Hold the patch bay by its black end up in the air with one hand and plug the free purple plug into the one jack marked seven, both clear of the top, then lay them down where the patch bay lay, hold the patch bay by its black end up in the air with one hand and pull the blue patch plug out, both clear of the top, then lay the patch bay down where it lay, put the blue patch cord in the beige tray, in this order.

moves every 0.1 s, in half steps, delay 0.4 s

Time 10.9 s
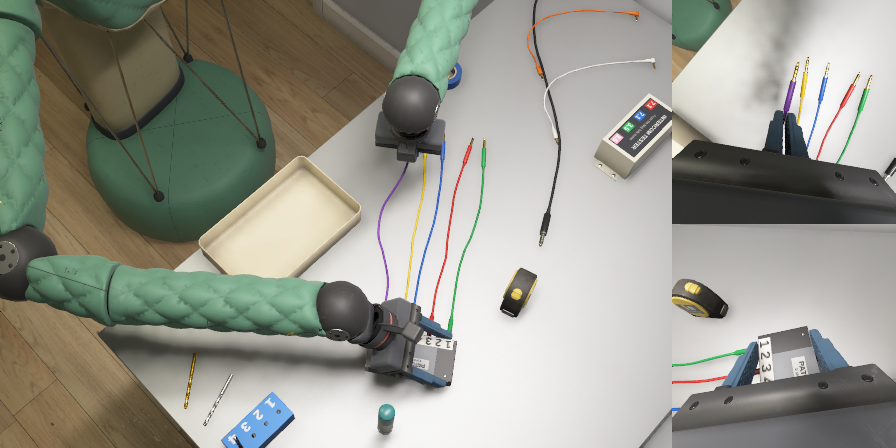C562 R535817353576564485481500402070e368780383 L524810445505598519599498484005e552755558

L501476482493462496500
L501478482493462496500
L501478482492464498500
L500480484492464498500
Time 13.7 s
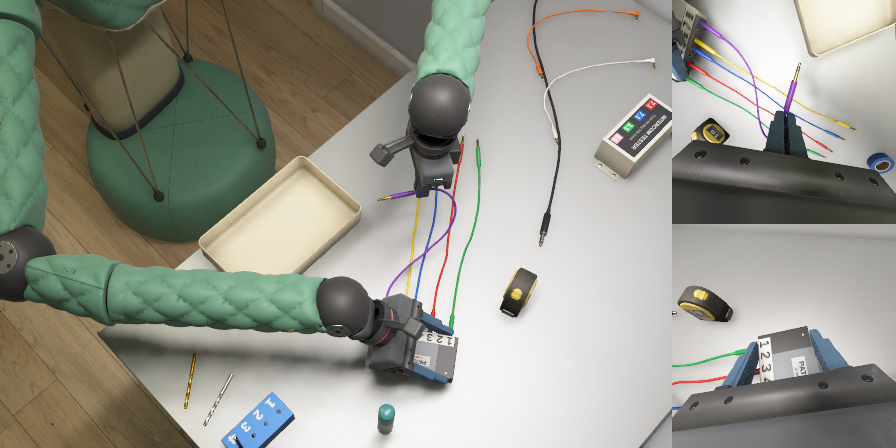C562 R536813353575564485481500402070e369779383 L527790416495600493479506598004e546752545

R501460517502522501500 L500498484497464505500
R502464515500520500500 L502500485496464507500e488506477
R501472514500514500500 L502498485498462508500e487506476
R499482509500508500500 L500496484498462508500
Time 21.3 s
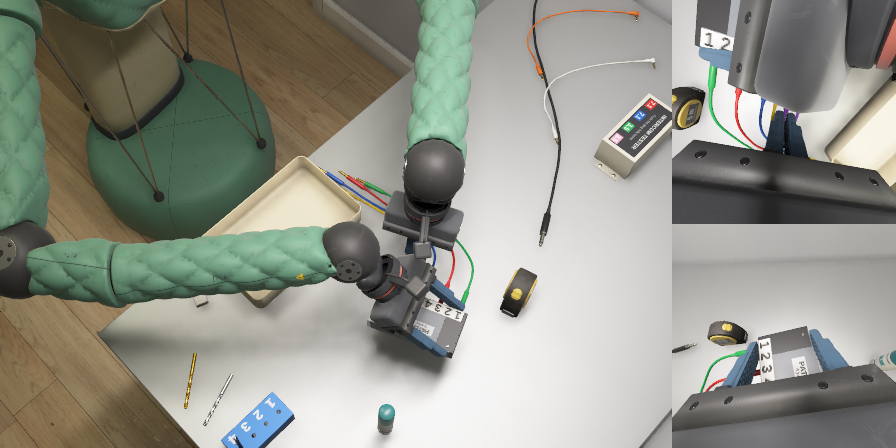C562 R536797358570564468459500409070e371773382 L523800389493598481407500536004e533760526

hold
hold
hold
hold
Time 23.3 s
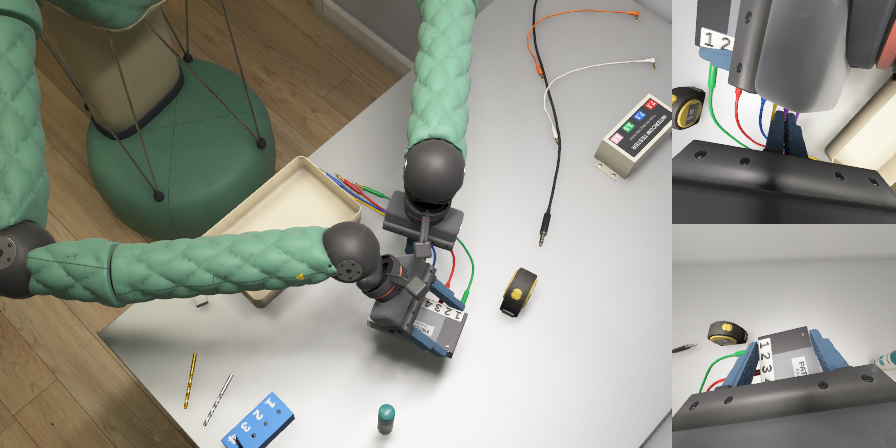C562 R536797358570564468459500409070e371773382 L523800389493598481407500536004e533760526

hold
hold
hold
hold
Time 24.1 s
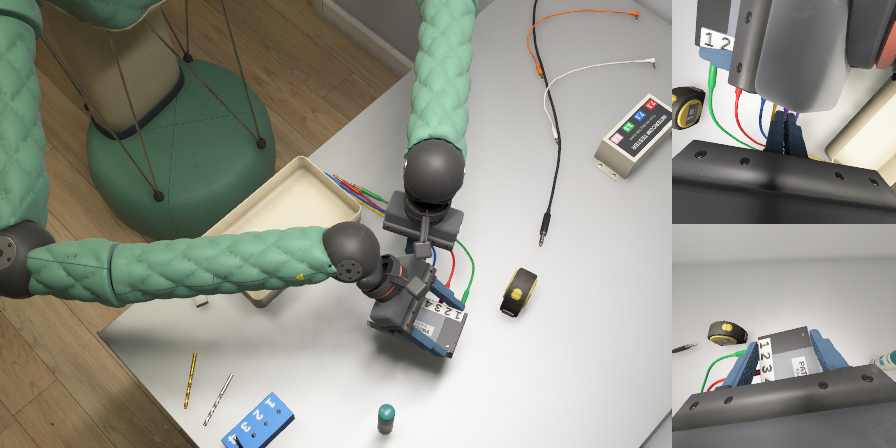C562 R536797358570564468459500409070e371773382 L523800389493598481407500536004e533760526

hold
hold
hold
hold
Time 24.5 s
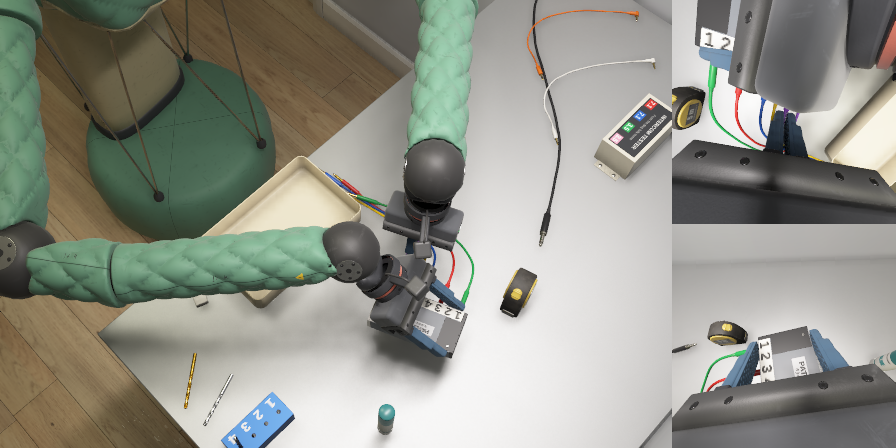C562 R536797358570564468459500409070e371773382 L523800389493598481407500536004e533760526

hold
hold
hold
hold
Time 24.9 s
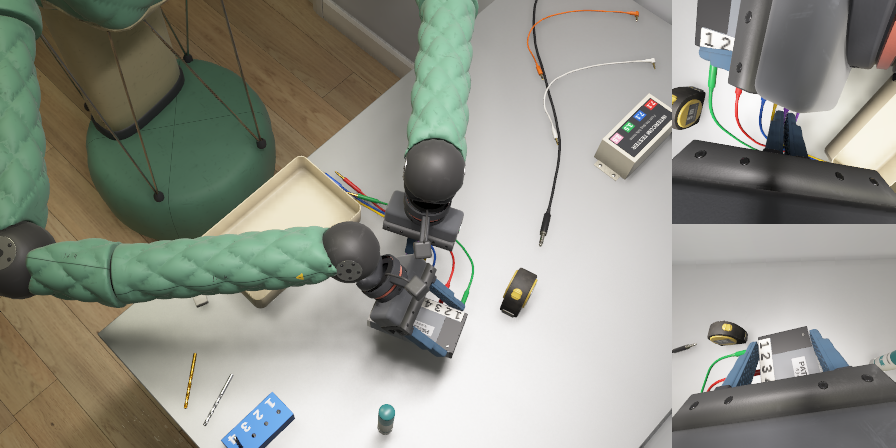C562 R536797358570564468459500409070e371773382 L523800389493598481407500536004e533760526

hold
hold
hold
hold
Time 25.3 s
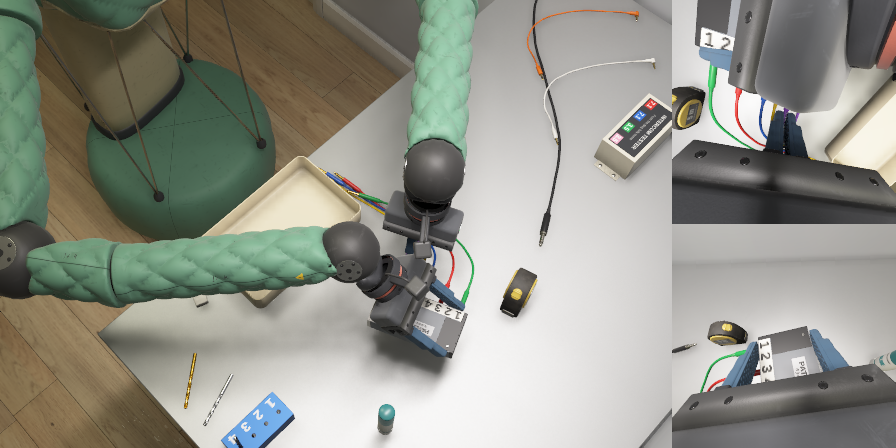C562 R536797358570564468459500409070e371773382 L523800389493598481407500536004e533760526

hold
hold
hold
hold
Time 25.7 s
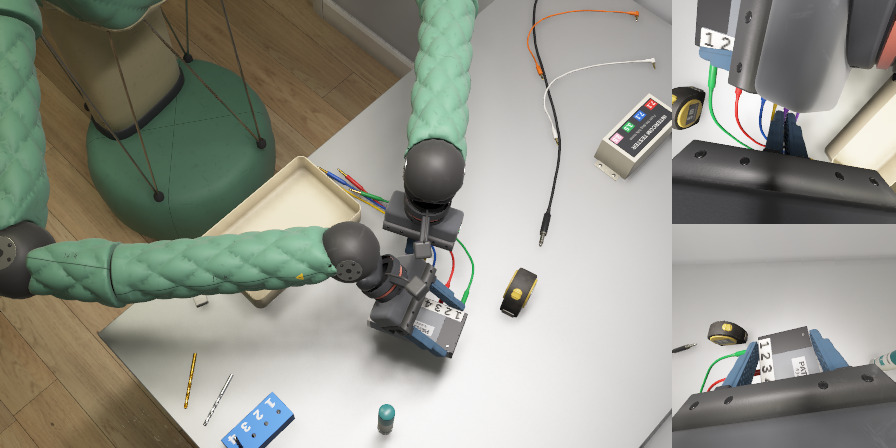C562 R536797358570564468459500409070e371773382 L523800389493598481407500536004e533760526

hold
hold
hold
hold
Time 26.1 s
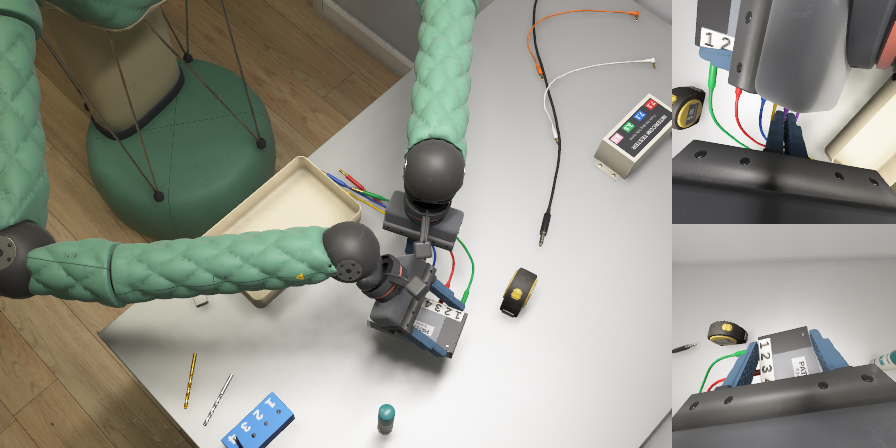C562 R536797358570564468459500409070e371773382 L523800389493598481407500536004e533760526

hold
L497494498
L494496494e484500481
L491496492e482496475
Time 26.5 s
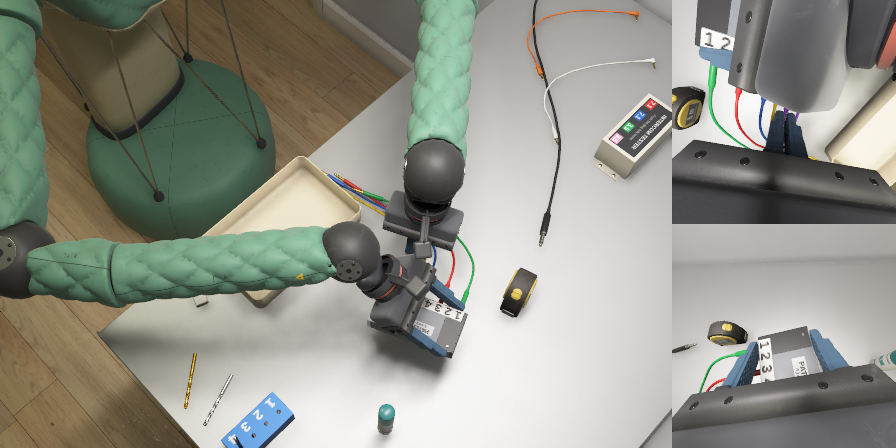C562 R536797358570564468459500409070e371773382 L523800389493598481407500536004e533760526

L490496489e480502476
L490496489
L490496489
L490494489
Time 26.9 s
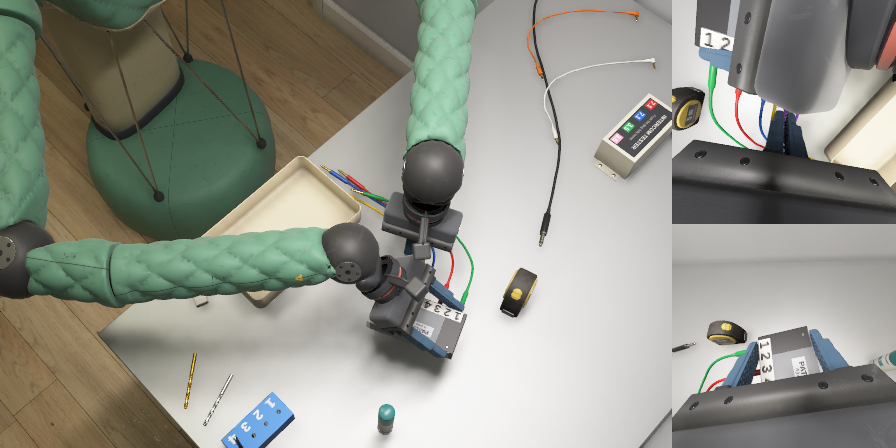C562 R536797358571564469460500408070e371773382 L523800388493598481406500535004e533759525

L493494489
hold
L494494491
hold
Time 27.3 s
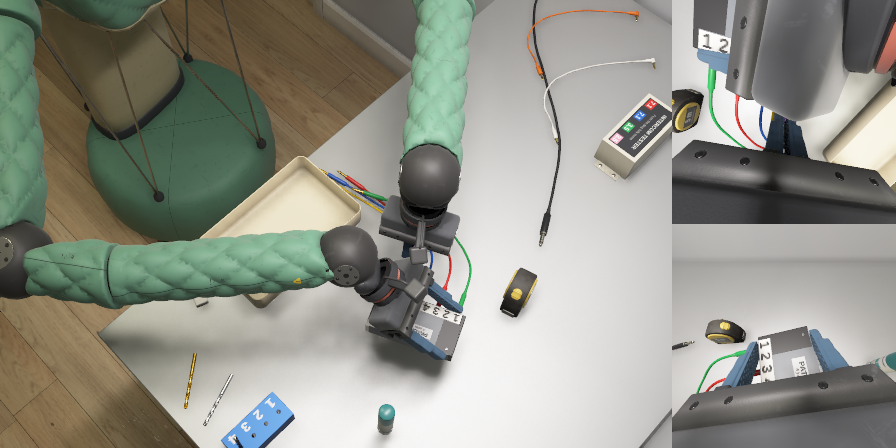C562 R536797357571564469461499408070e370773382 L522800387493598482406500535004e532758524

hold
hold
hold
hold
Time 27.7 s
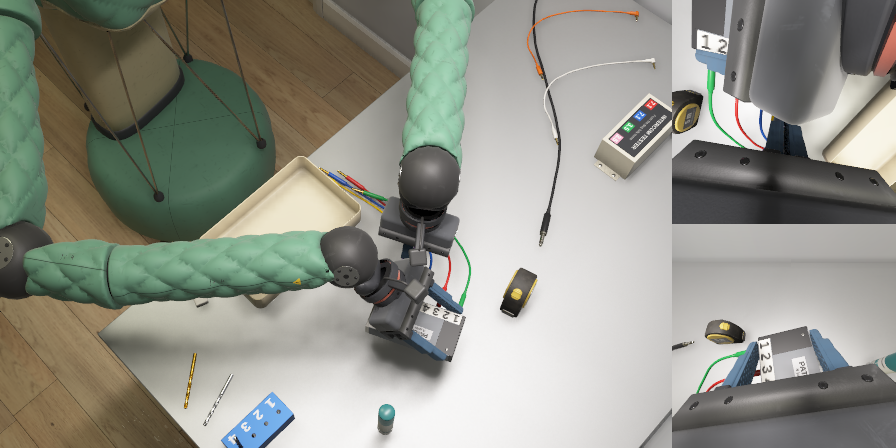C562 R536797357571564469462499408070e370773382 L522800387493598483406500535004e531758523

hold
hold
hold
hold
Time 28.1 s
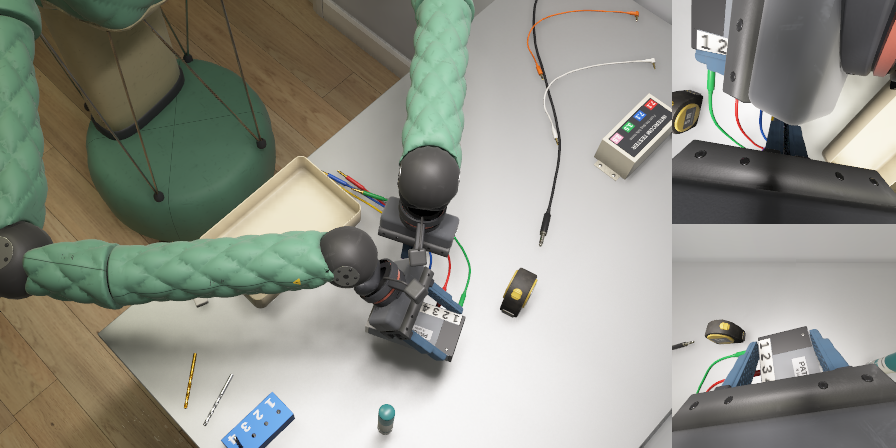C562 R536797357571564469462498408070e370773382 L522800387493598483406500535004e531758523

hold
hold
hold
L494496491
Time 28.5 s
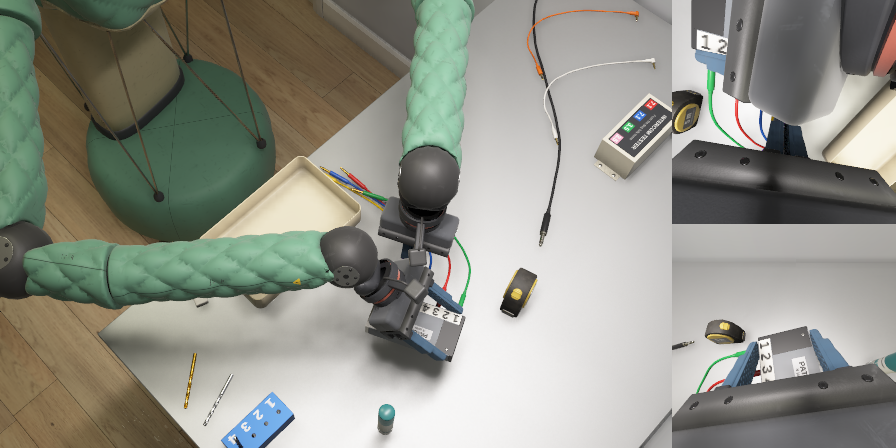C562 R536797357571564469462498408070e370773382 L522800387493598483406500535004e531758523

L492498490
L492496490
L491492492
L492490493
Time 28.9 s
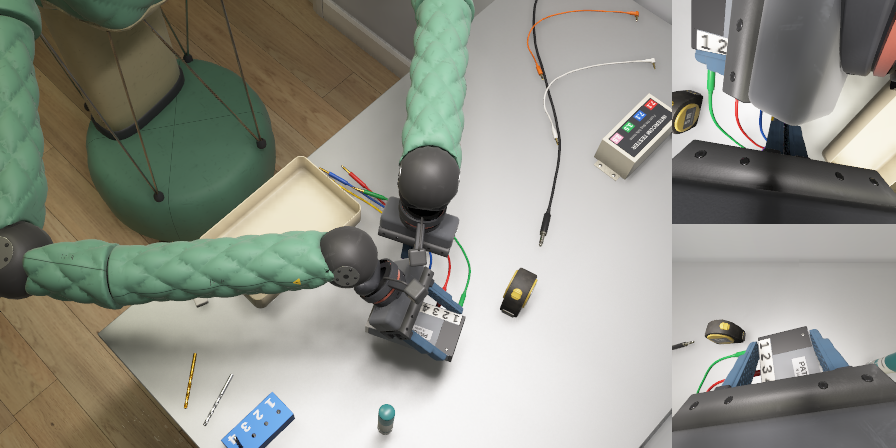C562 R536797357571564469462498408070e370773382 L522800387493598483406500535004e531758523

L495488492
L498488492
L499488490
L499490490
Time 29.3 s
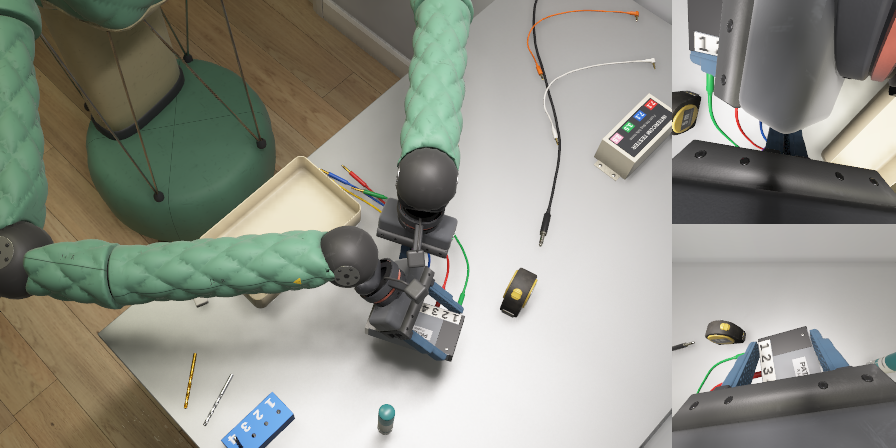C562 R536797357571564469461499408070e371773382 L521801386493598483406500535004e531759523

L499492490
L499494490
L498494492
L495496492
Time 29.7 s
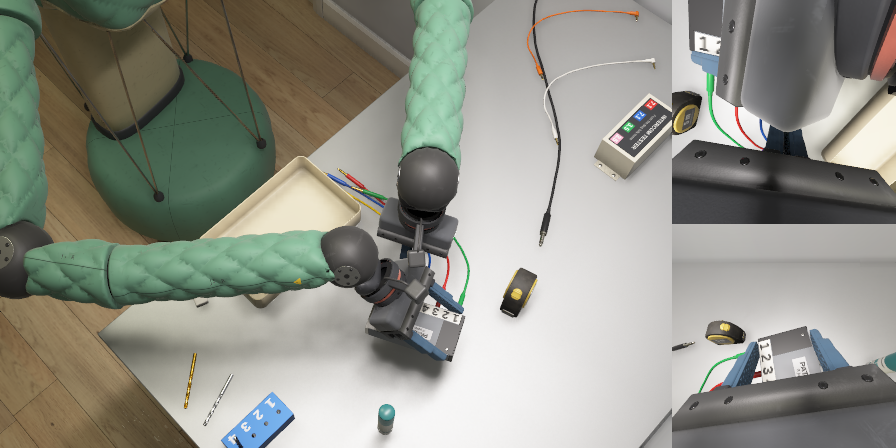C562 R536797356571564469461499408070e371773382 L521800386493598483407499536004e531758523

hold
L494492491
L495490492
hold
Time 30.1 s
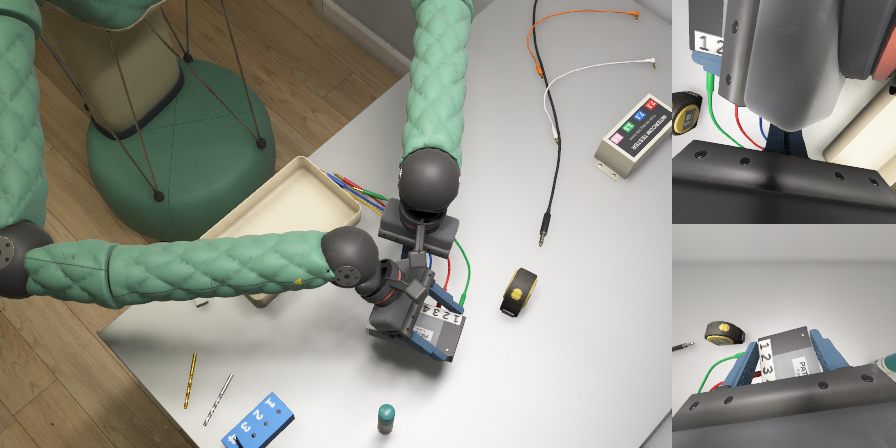C562 R536797356571563469461498408070e371773382 L522801386493598483407499536004e531758523

hold
hold
hold
hold
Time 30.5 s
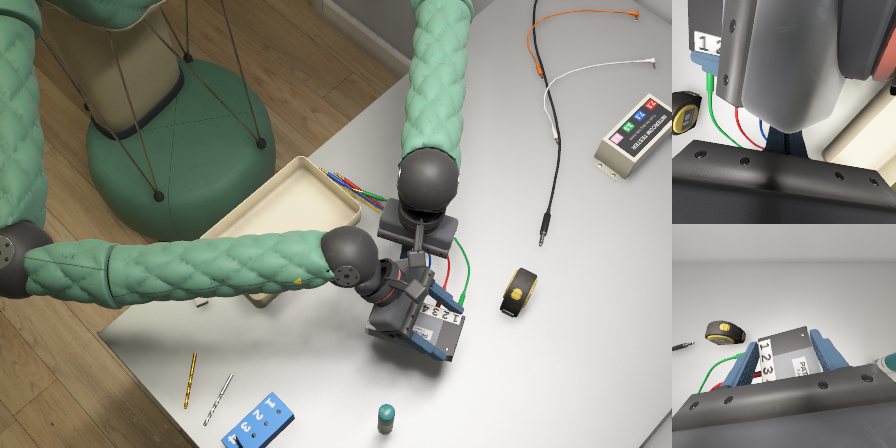C562 R536797357571564469461499408070e371773382 L521801386493598483407500536004e531759523

hold
hold
hold
hold
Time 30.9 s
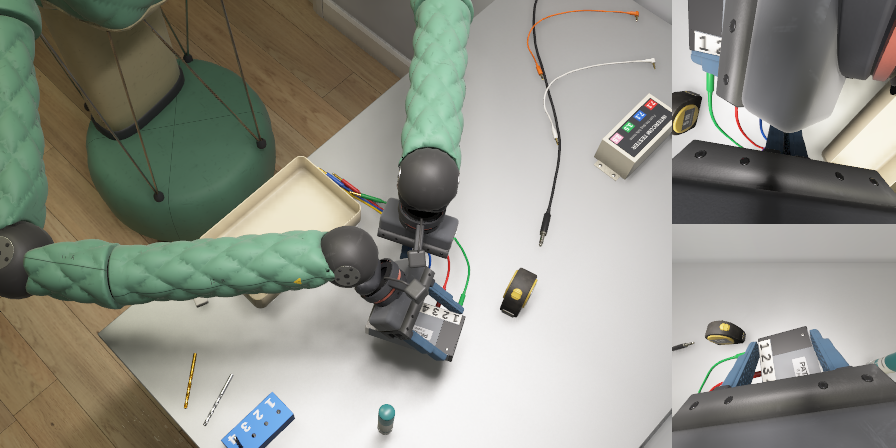C562 R536797357571564469461499408070e371773382 L521801386493598483407500536004e531759523

hold
hold
hold
hold
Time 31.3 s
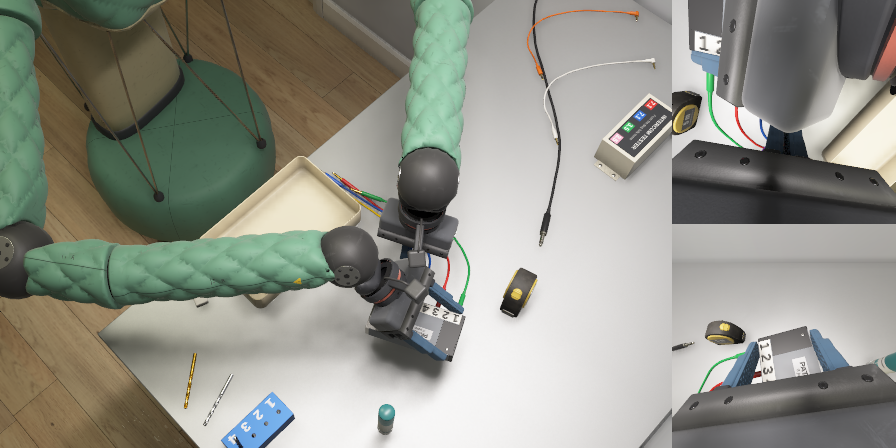C562 R536797357571564469461499408070e371773382 L521801386493598483407500536004e531759523

hold
L501490498
L505490503
L509490505
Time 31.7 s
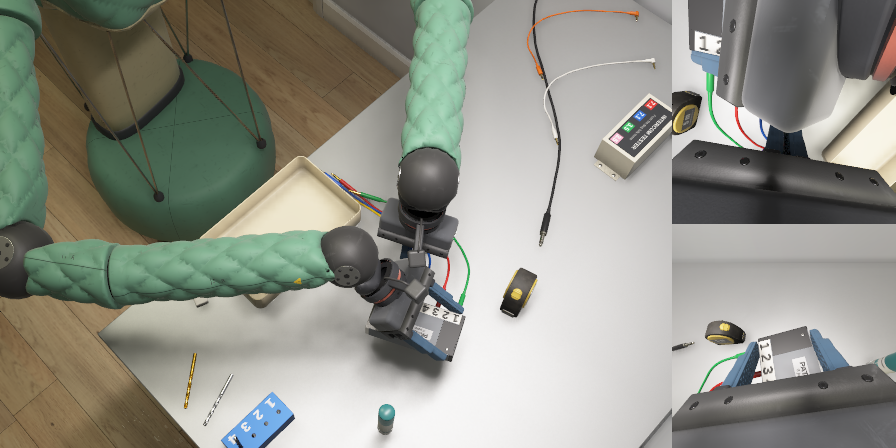C562 R536797357571564469461499408070e371773382 L521801386493598483407500536004e531759523

L509492505
L505492503
L503492502
L502492501
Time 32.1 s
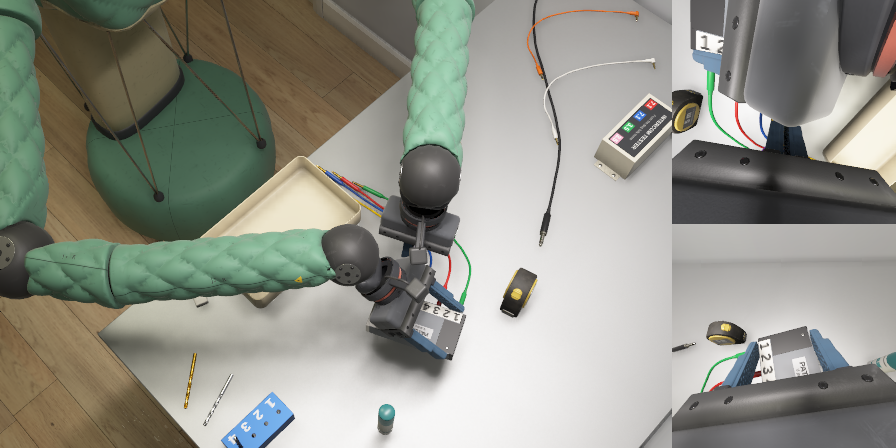C562 R536797357571564469460500408070e371773382 L522800387493598482407500536004e531759524

hold
hold
hold
hold
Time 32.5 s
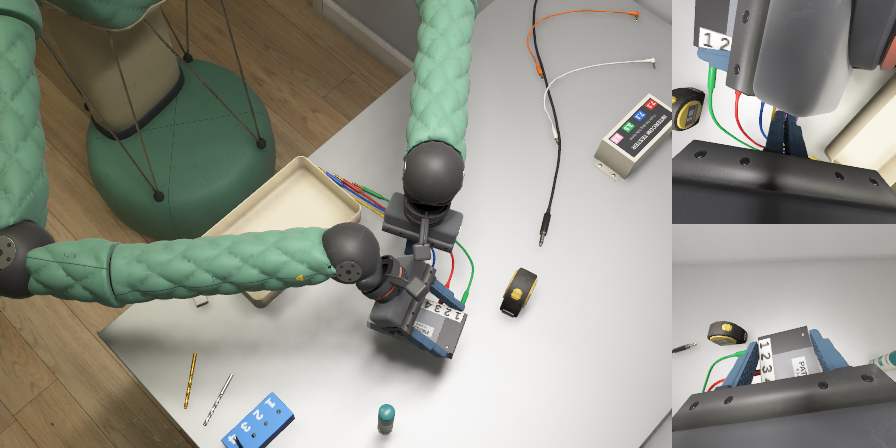C562 R536797358570564469459500409070e371773382 L523800388493598481407500536004e532759525

hold
hold
hold
hold
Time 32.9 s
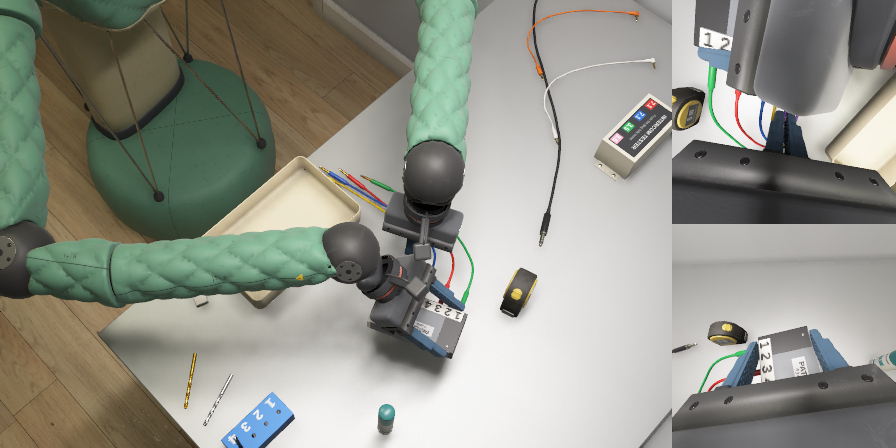C562 R536797358570564469459500409070e371773382 L523800388493598481407500536004e533759525

hold
hold
hold
hold
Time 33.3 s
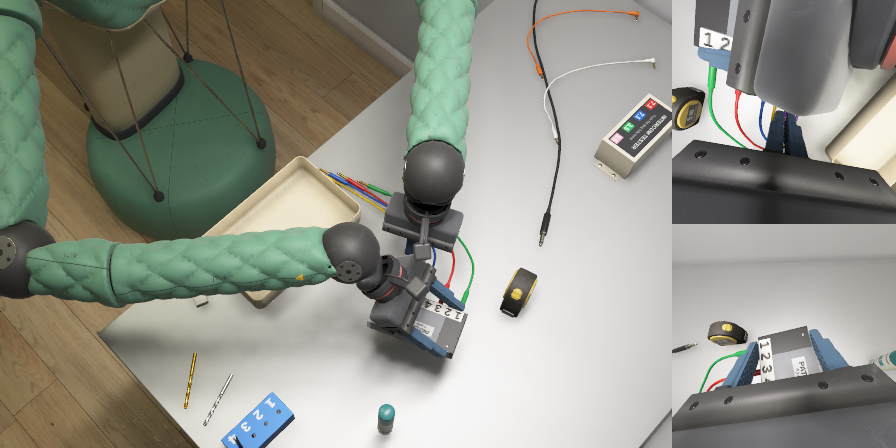C562 R536797358570564469459500409070e371773382 L523800388493598481407500536004e533759525

hold
hold
hold
hold
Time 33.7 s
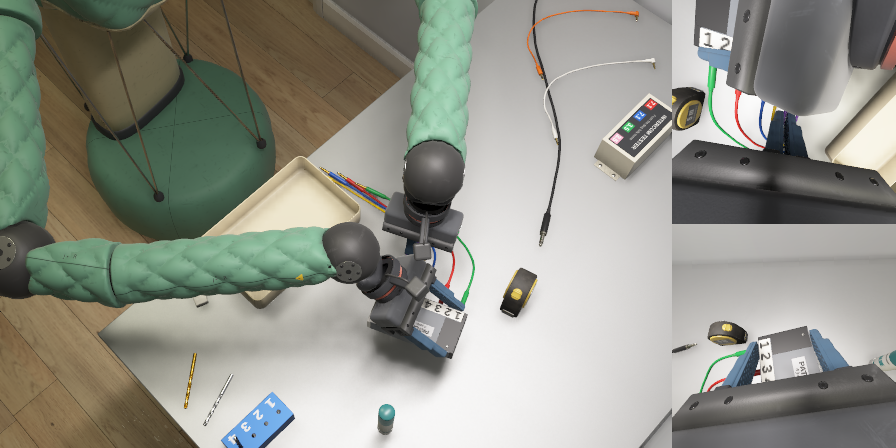C562 R536797358570564469459500409070e371773382 L523800388493598481407500536004e533759525

hold
hold
hold
hold
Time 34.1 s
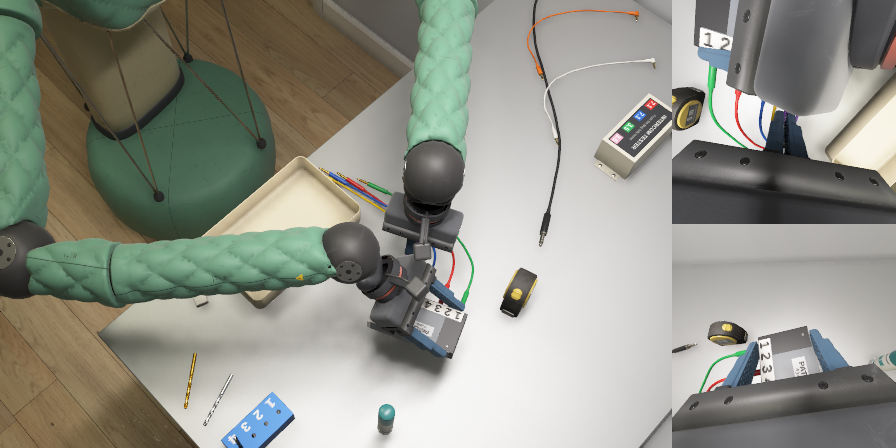C562 R536797358570564469459500409070e371773382 L523800388493598481407500536004e533759525

hold
hold
hold
hold
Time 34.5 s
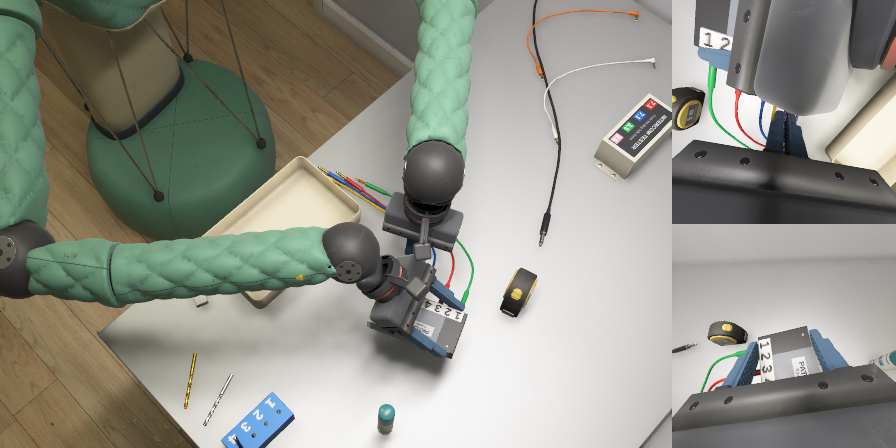C562 R536797358570564469459500409070e371773382 L523800388493598481407500536004e533759525

hold
hold
hold
hold
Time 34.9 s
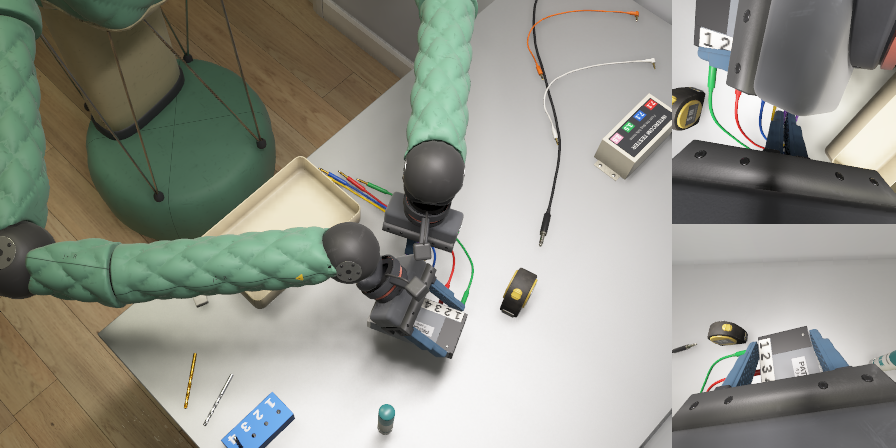C562 R536797358570564469459500409070e371773382 L523800388493598481407500536004e533759525

hold
hold
hold
hold
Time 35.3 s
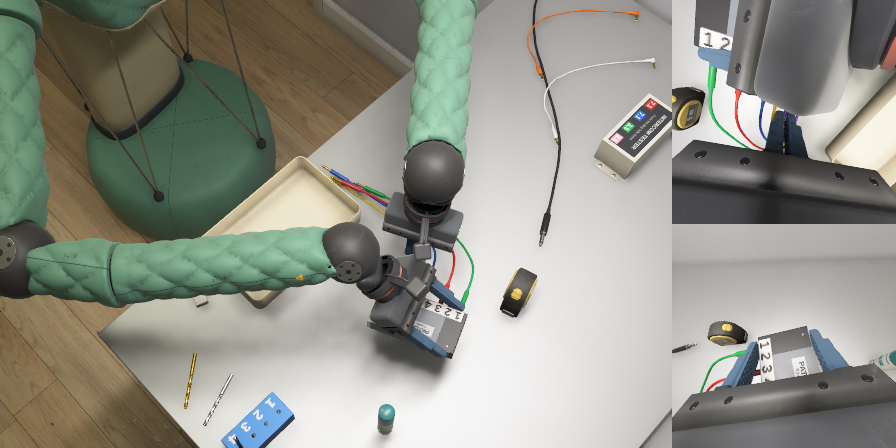C562 R536797358570564469459500409070e371773382 L523800388493598481407500536004e533759525

hold
hold
hold
hold
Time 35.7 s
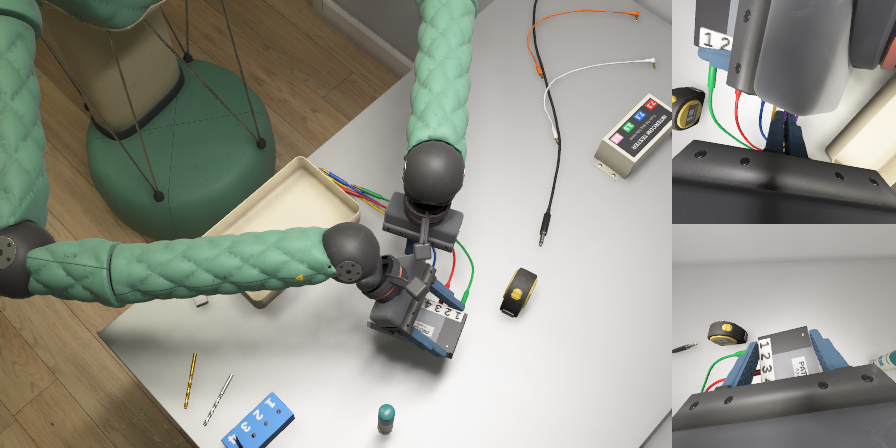C562 R536797358570564469459500409070e371773382 L523800388493598481407500536004e533759525

hold
hold
hold
hold
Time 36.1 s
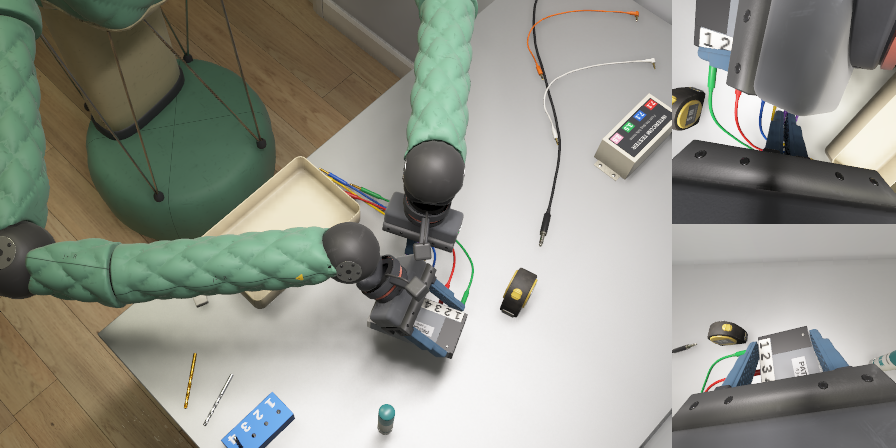C562 R536797358570564469459500409070e371773382 L523800388493598481407500536004e533759525

hold
hold
hold
hold
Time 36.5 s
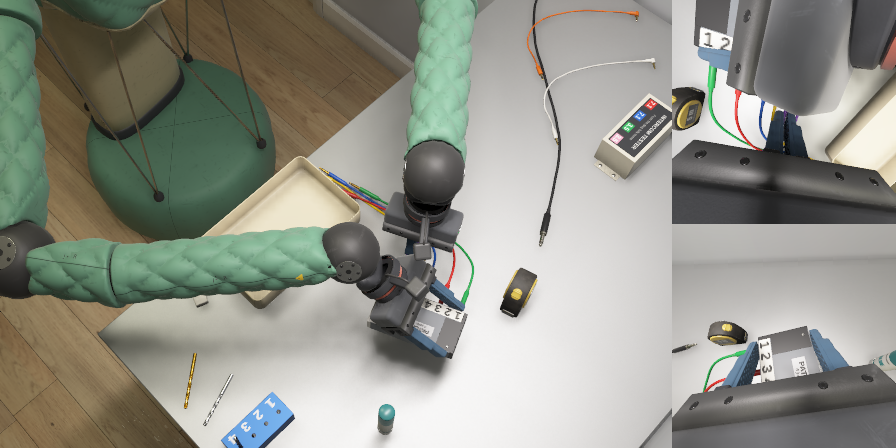C562 R536797358570564469459500409070e371773382 L523800388493598481407500536004e533759525

hold
hold
hold
hold
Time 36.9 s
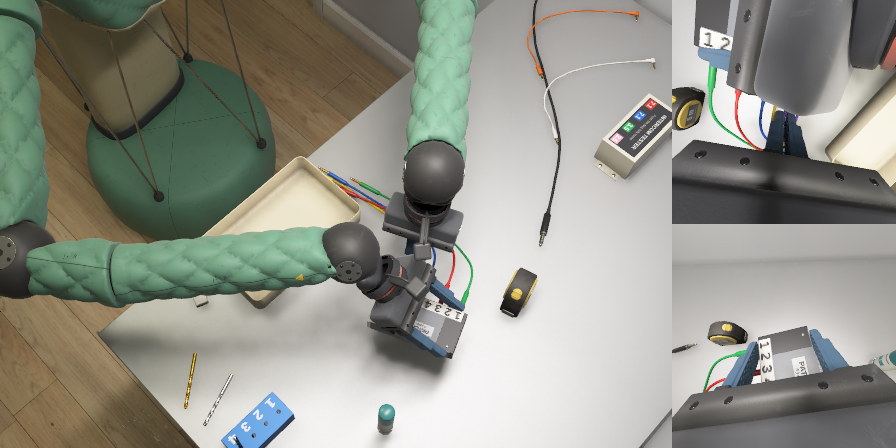C562 R536797358570564469459500409070e371773382 L523800388493598481407500536004e533759525

hold
hold
hold
hold
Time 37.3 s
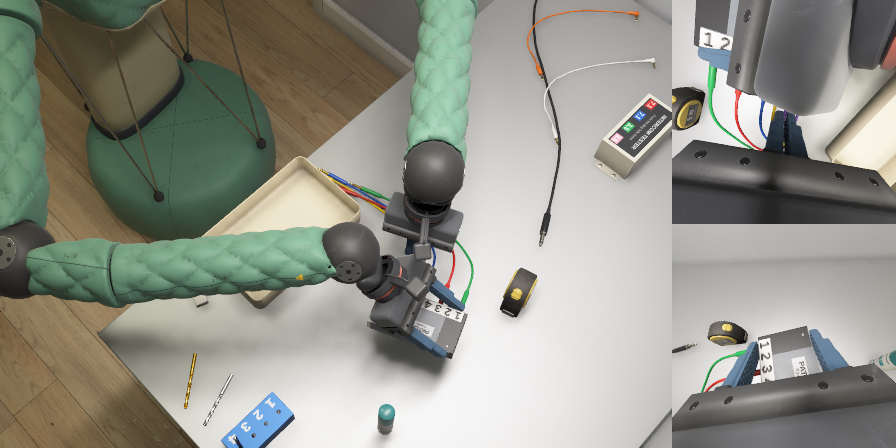C562 R536797358570564469459500409070e371773382 L523800388493598481407500536004e533759525

hold
hold
hold
hold
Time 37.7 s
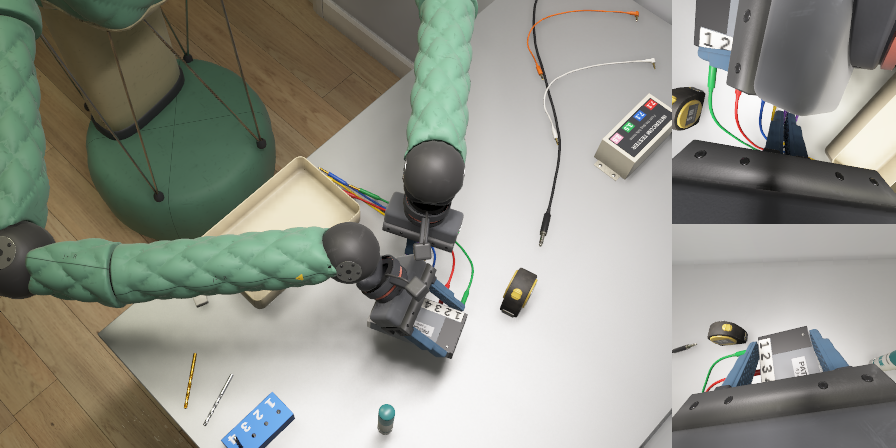C562 R536797358570564469459500409070e371773382 L523800388493598481407500536004e533759525

hold
L500496504
L500498507498500499510
L500496507498500499505
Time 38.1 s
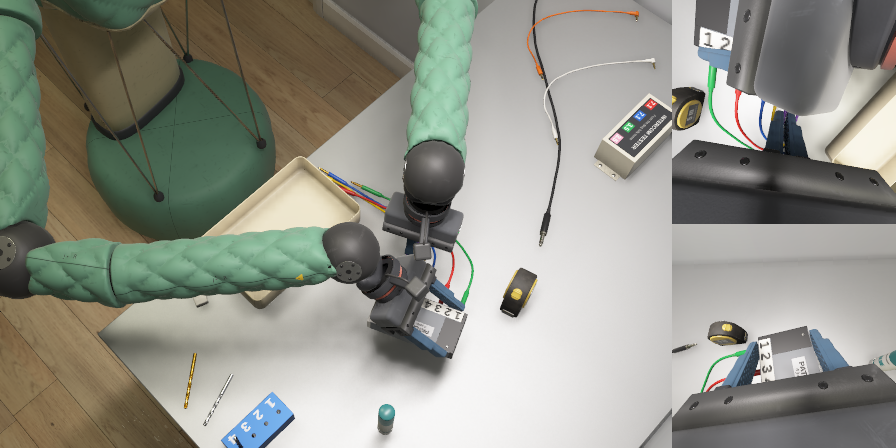C562 R536797358570564469459500409070e371773382 L523800388493598481407500536004e533759525

L500496504
L502498508500504500500
L504500512500506500500
L505498510500506500500
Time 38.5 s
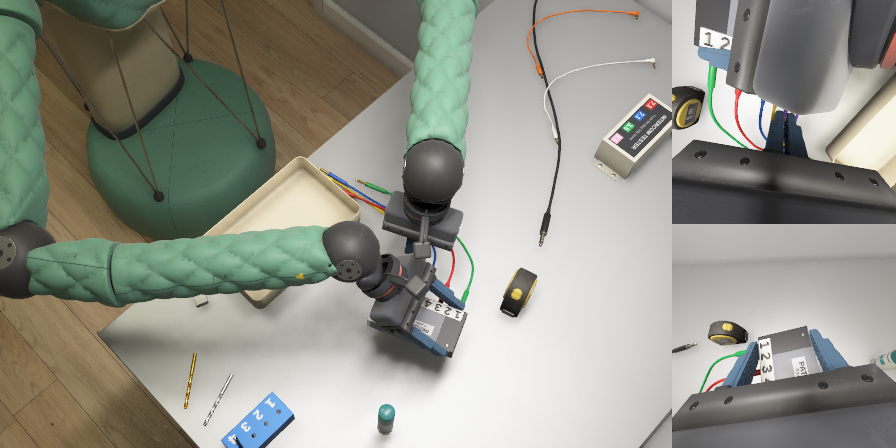C562 R536797358570564469459500409070e371773382 L523800389493598481407500536006e533759526

hold
L500496504500500500500
L498496503
L498496503500500500492
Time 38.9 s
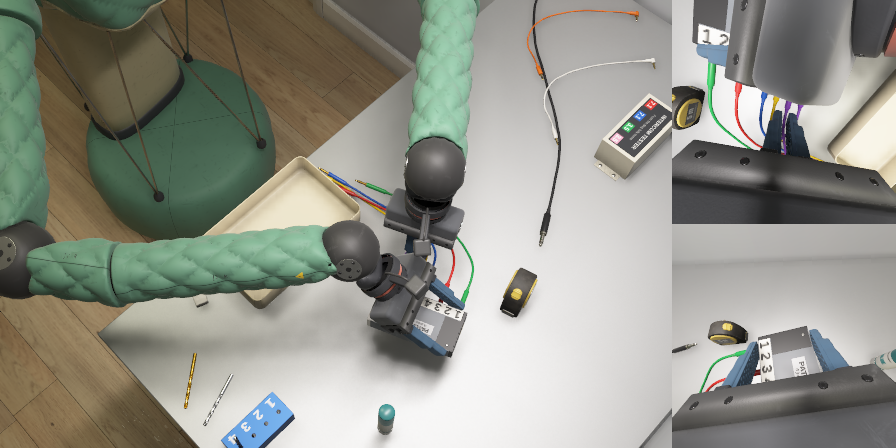C562 R536797358570564468459500409070e371773382 L524801390492598481408500538008e534760527

hold
hold
hold
hold
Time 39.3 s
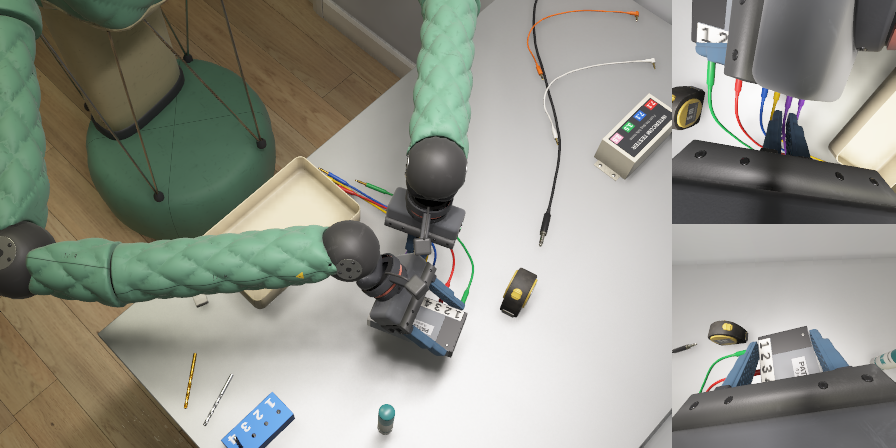C562 R536797358570564468459500409070e371773382 L524801390492598481408500539008e534760527

hold
hold
hold
hold
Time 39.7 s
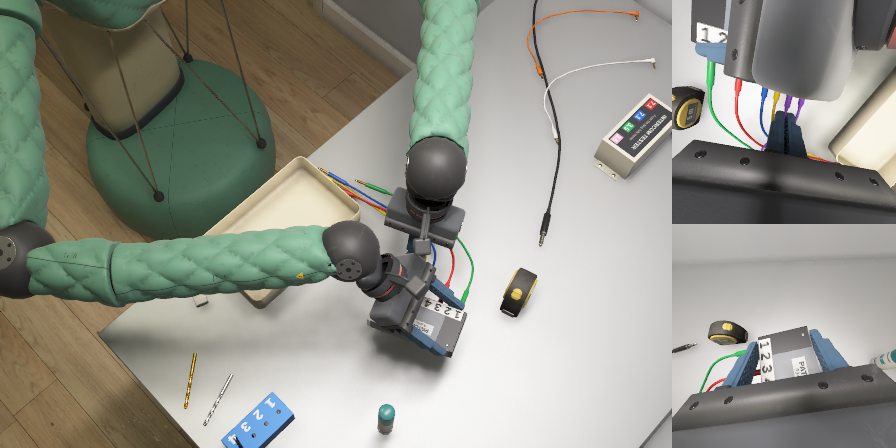C562 R536797358570564468459500409070e371773382 L524801390492598481408500539003e534760527

hold
hold
hold
hold
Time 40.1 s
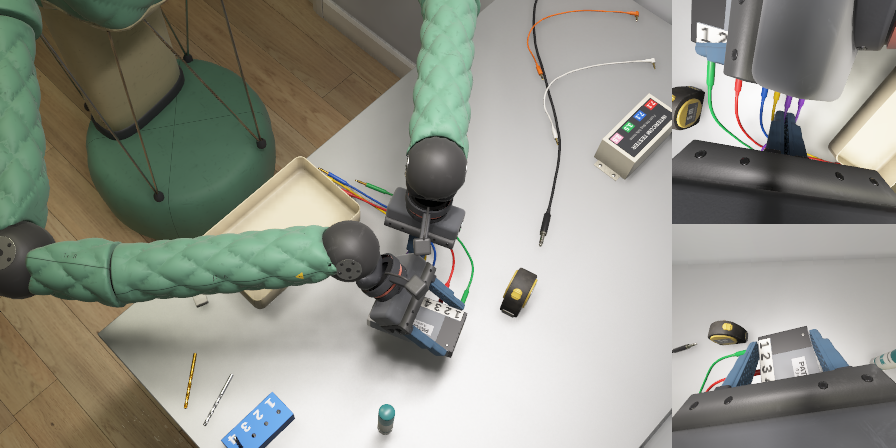C562 R536797358570564468459500409070e371773382 L524801390492598481408500539003e534760527

hold
hold
L498496499
L494496494
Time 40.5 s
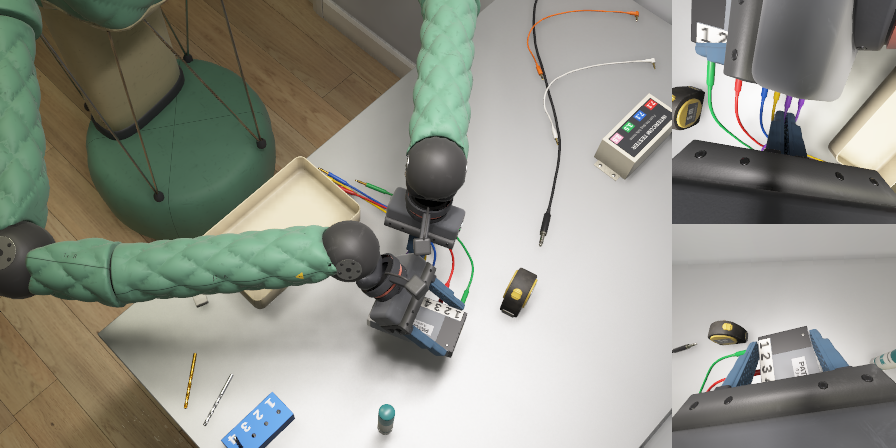C562 R536797358570564468459500409070e371773382 L524801390492598481408500539003e534760527

L491496492
L490496489
L490496489
L488496488e480502476
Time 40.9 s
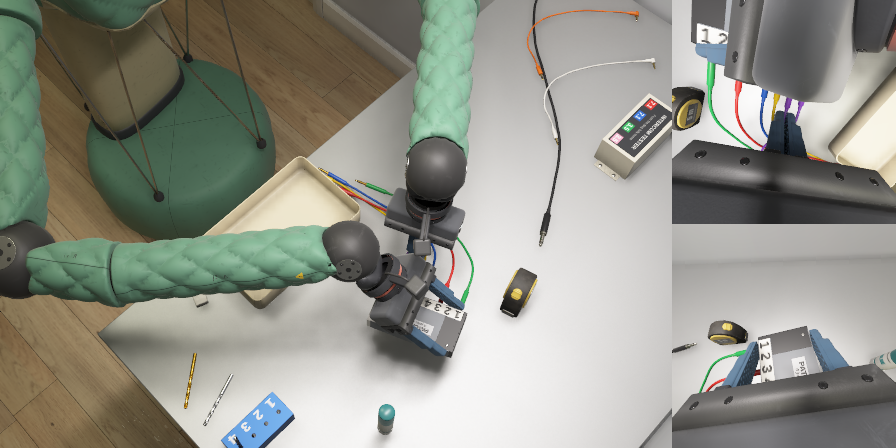C562 R536797358570564468459500409070e371773382 L524801390492598482408500539003e534760527

Le483500478
hold
L497496501
L501496505
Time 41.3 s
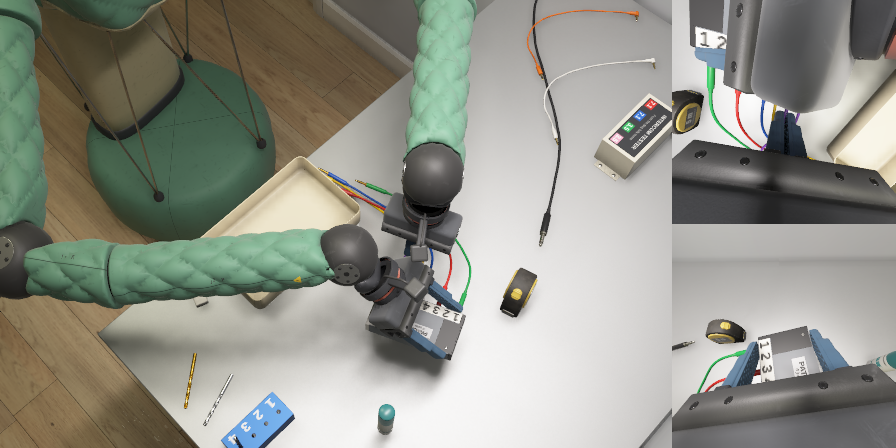C562 R536797357571564469461499408070e371773382 L523801388493598483408500539003e532760525

L505496510
L507496511
L504496509
L502498508
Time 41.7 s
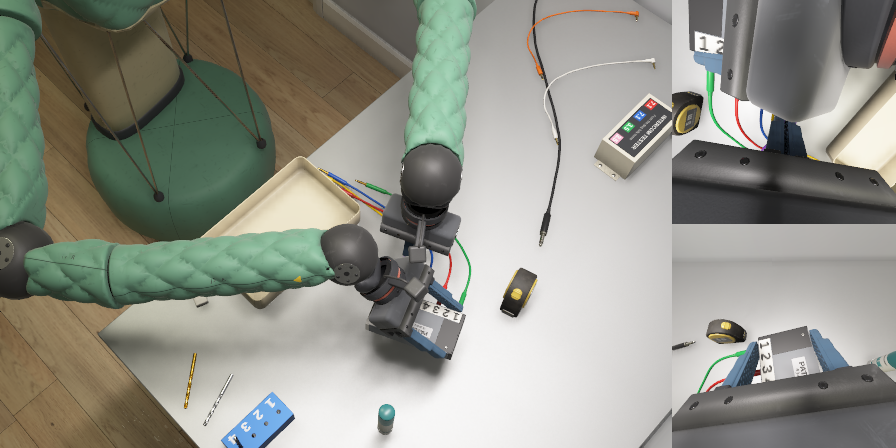C562 R536797358571564469460499408070e371773382 L523801388493598482408500539003e532759524

hold
hold
hold
hold
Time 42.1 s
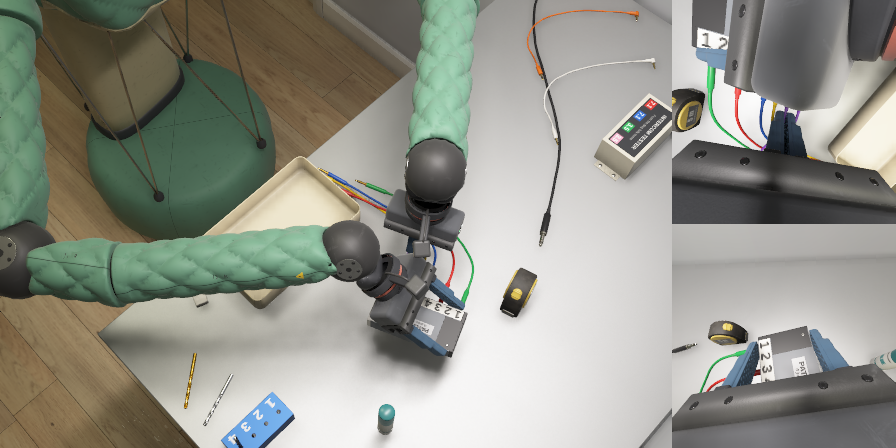C562 R536797359570564468459500409070e371774382 L524801389492598481408500539003e534759526

hold
hold
hold
hold
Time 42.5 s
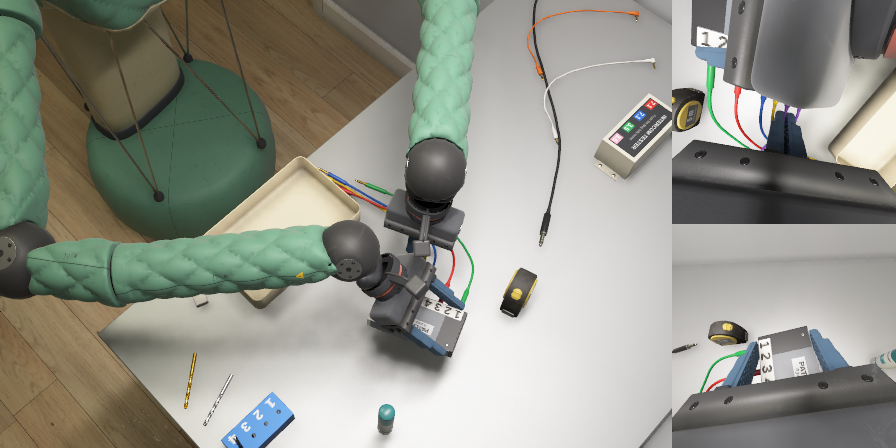C562 R536797358570564468459500409070e371774382 L524801390492598481408500539003e534759527

hold
hold
hold
hold
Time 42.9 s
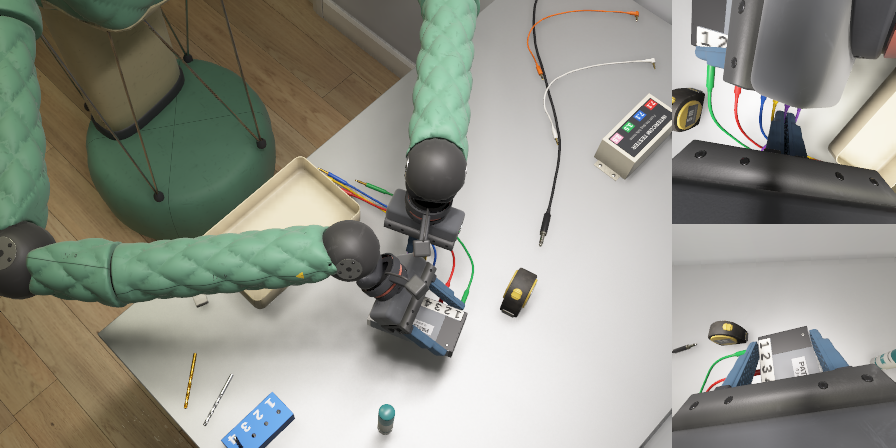C562 R536797358570564468459500409070e371774382 L524801390492598481408500539003e534759527

L499496502
L500496500500500500510
L499496502500500500506
hold
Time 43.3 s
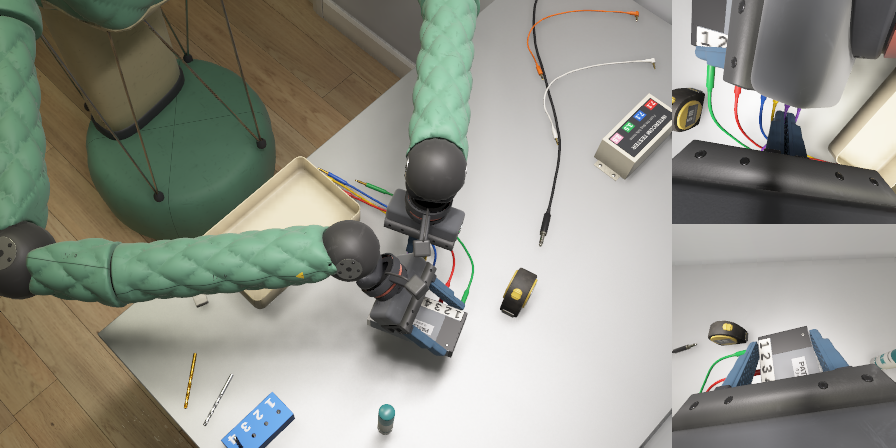C562 R536797358570564468459500409070e371774382 L524801390492598481408500539003e534759527

hold
hold
hold
hold
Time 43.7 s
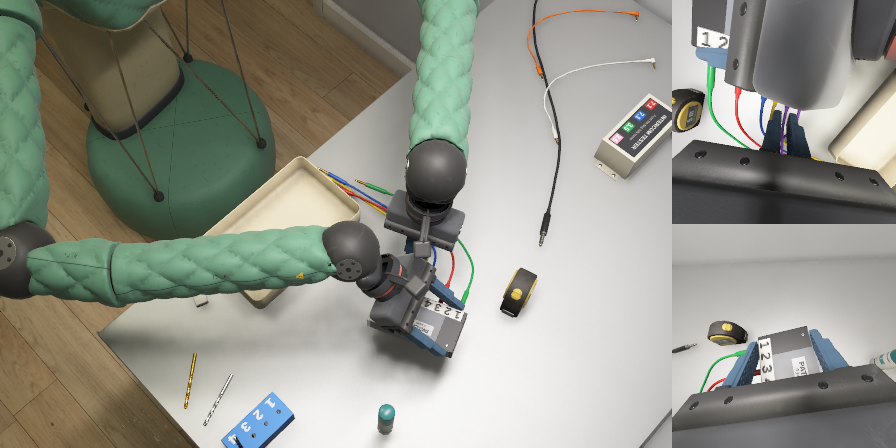C562 R536797358570564468459500409070e371774382 L524801389492598481408500539008e533759526

L500490507
L504484512500500500506
L506476518
L508472521
